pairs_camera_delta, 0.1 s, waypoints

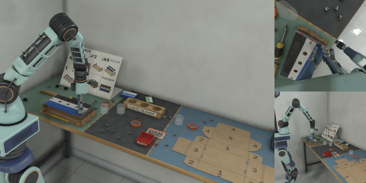R -325 102 1658, -10 89 45, 35 45 -82, 9. Base. Camera 962, 9 -89 -45

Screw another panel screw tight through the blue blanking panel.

position x=+0 y=+1 z=+1 rotation rx=-4.9 ry=+43.7 rz=+21.9 grip=-9 | base forward=+0 left=-1 turn_left=+0.0
